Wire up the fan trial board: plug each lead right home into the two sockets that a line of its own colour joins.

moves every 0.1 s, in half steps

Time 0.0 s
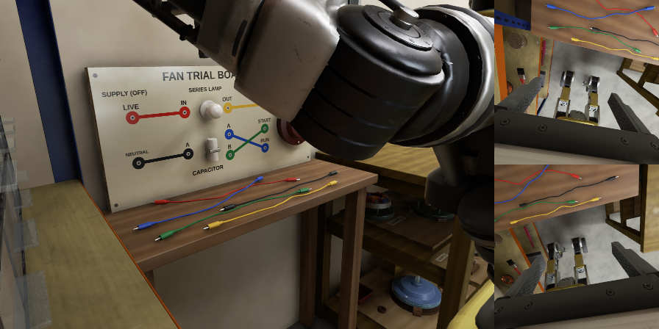C516 R550491440500600500581500558110e620450429 L493491397500600500581500559110e462460336

R500500500500500500460 L500500500500500500460
R500504500502504501460 L499502504502498501460
R502510501505508504460 L496508509505498504460
R506520502509516506466 L495518519508496507470
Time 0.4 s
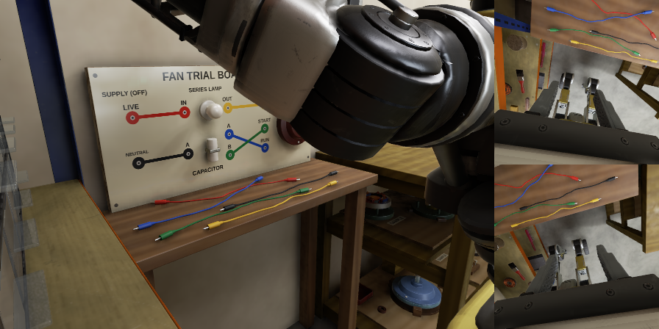C516 R550493440498600502584500555049e621450429 L493493398498600502580500560044e462460336

R509534504514526508500 L492528531513492510500
R511546504518532509500e531518508 L493540540515490512500
R513554505518532509500 L493550545516490513500
R515558506519532507500e523522511 L501560541516490513500
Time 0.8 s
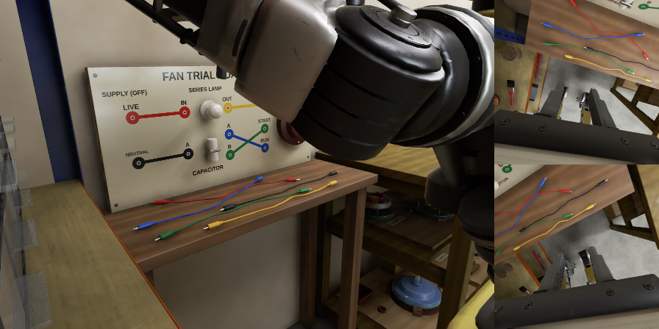C516 R553503441494599516594500535039e627453430 L491502407489599513576500565040e462462338

R515558506519532505500e516520513 L508564533516490513500
R514558503519532505500 L518566520514492514500
R513558505519532505500 L527566508514492514500
R513554505520532504500e491504505 L532558500514490514500
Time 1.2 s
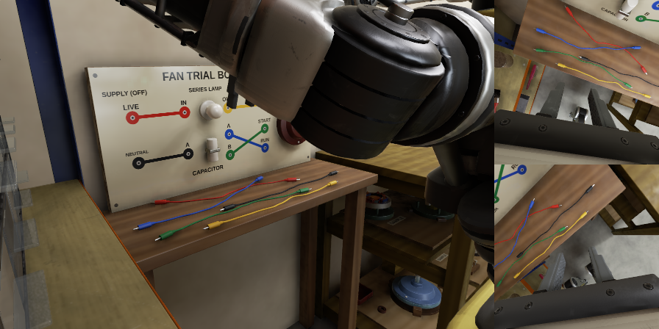C516 R556516442496595531599500512039e630456432 L496516411478595522571500570040e462464342

R512548503519532501500e482508512 L533548492514490514500
R510538502517528500500 L528536489513492511500
R506524502513520501500 L517522490510494508500
R502512501506512500500 L509510493
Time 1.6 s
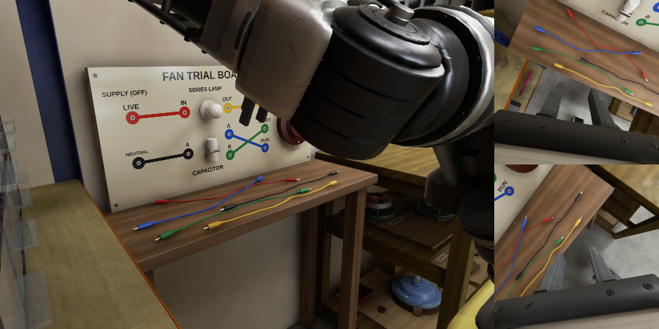C516 R558523443503591542600500494039e625456433 L501523408469591528567500574040e465464345

L503504497501500503500
hold
L500500500500500500500
hold
B500500497
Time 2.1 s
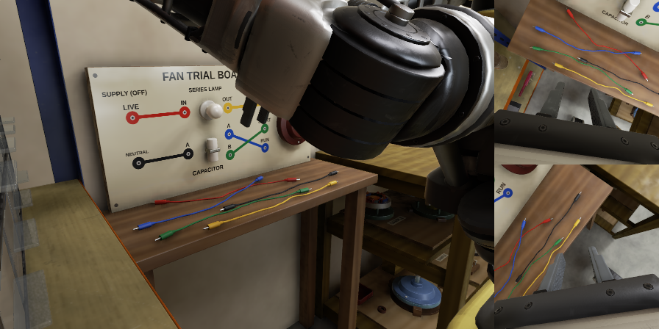C516 R558523443503591542600500493039e625456433 L501523408469591529567500574040e465463345

B500500489
B500500479
R502500501 B500500468
L501500503 B500500457
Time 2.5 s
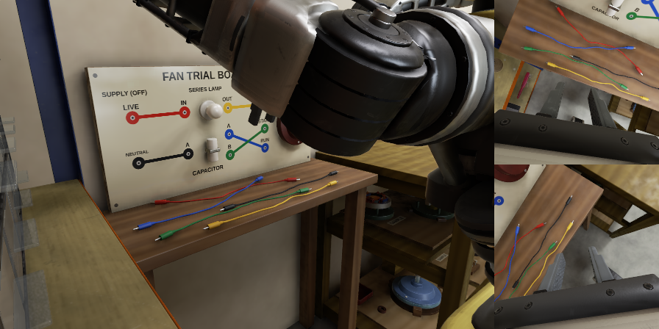C516 R566523443506591542599500485039e630456430 L507523413471591531573500569040e466463351

R502500501 B500500448
R502500501 L502500501 B500500440
B500500433
B500500427
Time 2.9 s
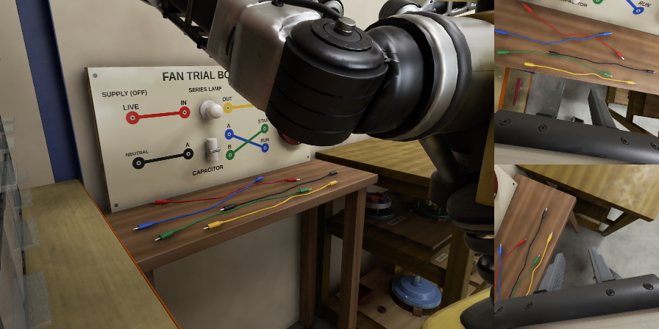C516 R586523443514591540595500467039e647456418 L523523424477591535584500554040e470463369

R503500499 B500500423
L502500501 B500500420
B500500419
B500500420
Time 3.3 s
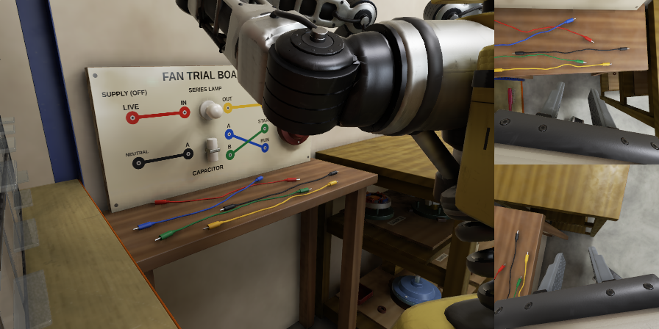C516 R612523436523591535584500446039e665456398 L546523433486591540594500533040e482463392

B500500422
B500500425
B500500429
B500500435
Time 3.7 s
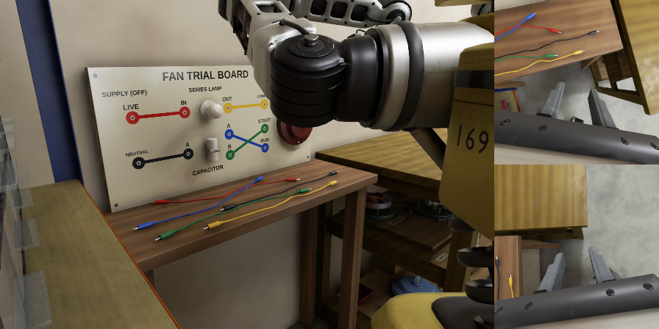C516 R633523424530591530570500429039e677456376 L568523436495591542599500511040e497463411

B500500443
R497500501 L498500499 B500500452
B500500461
B500500471
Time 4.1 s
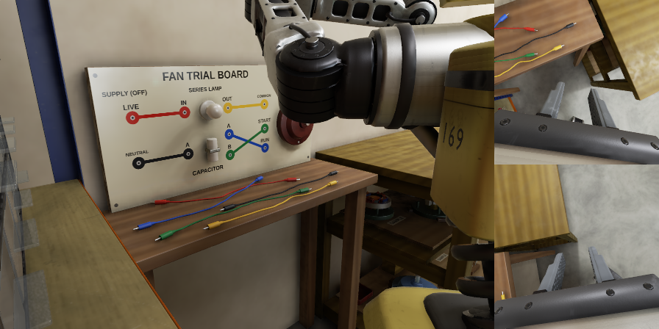C516 R645523415534591525560500420039e682456360 L582523436501591542600500498040e510463421

B500500482
R499500502 L497500501 B501500493
B507500499
B519500501
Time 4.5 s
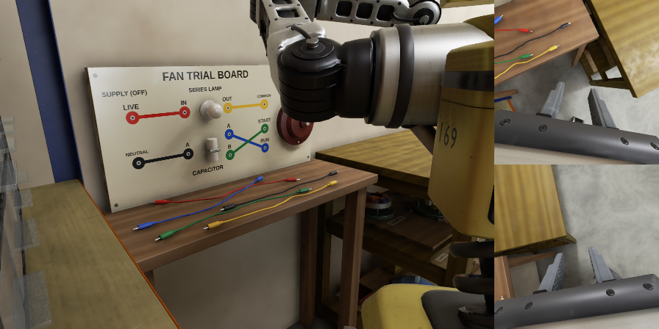C516 R647523415534591525558500419039e683456357 L584523437502591542600500496040e512463424

B534500500
R500502504 B547500500
B556500500
B561500500
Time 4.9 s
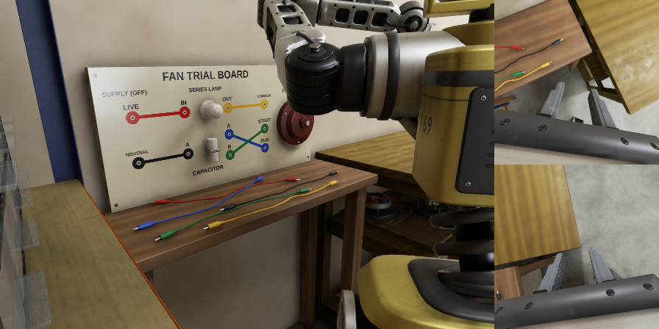C516 R652523436534591525558500419039e687456375 L589523457502591542600500496040e517463441

B562500500
B559500500
B553500500
B545500500
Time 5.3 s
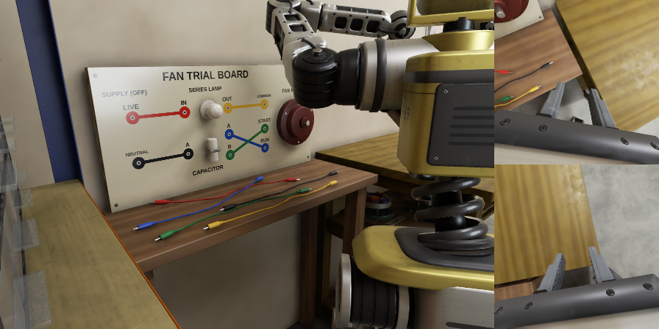C516 R658523460534591524558500419039e693456400 L595523481502591542600500496040e523463466

B533500500
B519500500
B506500502
B500500506
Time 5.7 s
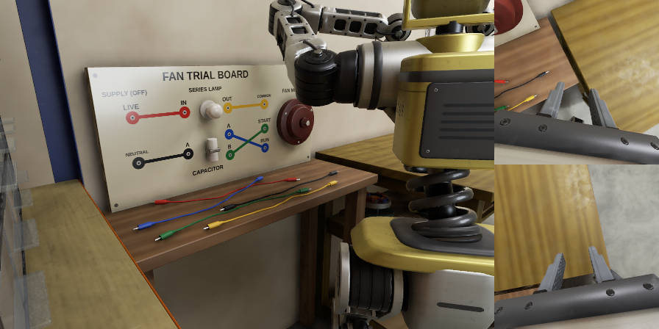C516 R660523467534591524559500419039e696456409 L597523488502591542600500496040e525463475

B498500514
B499500523
L497500501 B500500531
B501500539
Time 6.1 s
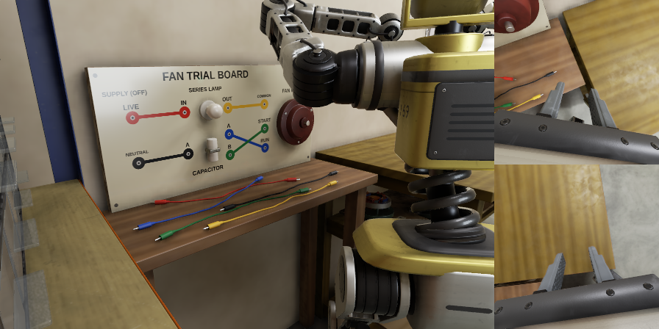C516 R653523472532591527564500424039e694456416 L589523488499591542600500503040e520463471

R499500502 B501500546
B501500553
B500500560
R498500499 B500500566
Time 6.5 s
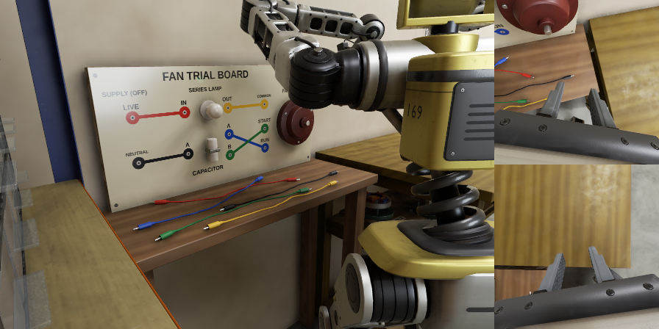C516 R638523482527591532576500435039e688456432 L572523488492591541598500520040e507463460

B500500570
L498500499500498500500 B500500574
Le501492496 B500500578
B500500581
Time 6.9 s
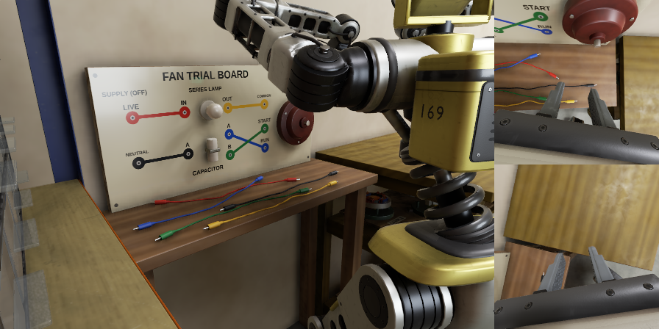C516 R615523491520591537589500454039e675456454 L549523482482591538591500542040e493463441

B500500583
B500500584
B500500584
B500500584
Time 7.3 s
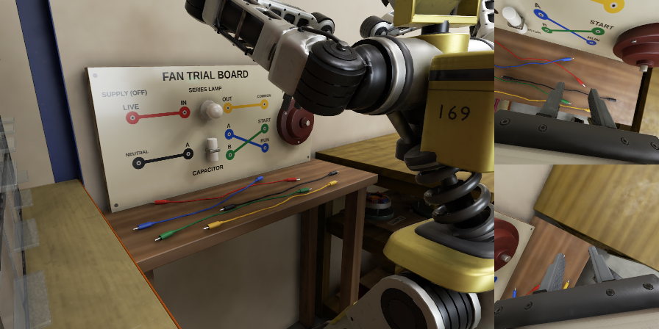C516 R588523496510591541597500477039e655456474 L526523470473591533578500563040e482462416

B500500582
B500500579
B500500576
B500500572
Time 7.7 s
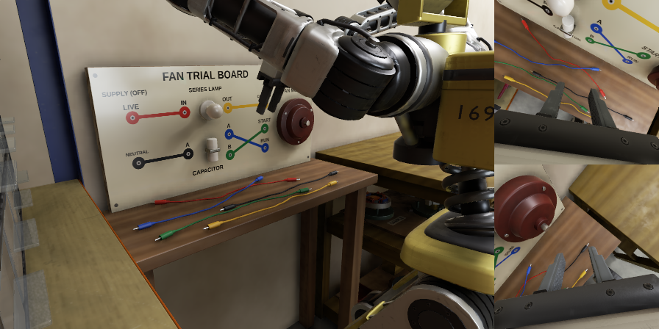C516 R562523493500591542600500501039e632456488 L508523454467591526561500579040e478463391

B500500567
B500500561
B500500555
B500500549
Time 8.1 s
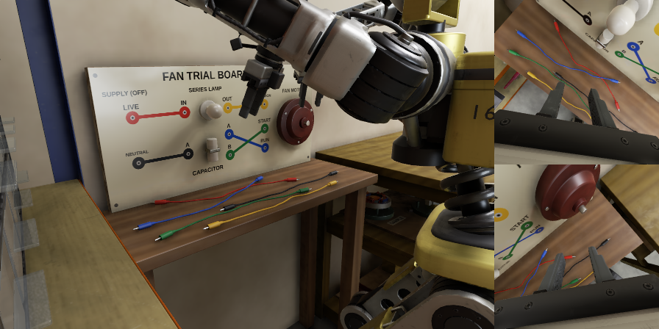C516 R543523487493591541598500518039e612456495 L497523440463591519546500589040e479463371

L501500503 B500500542
B500500534
R502500501 B500500525
B500500517
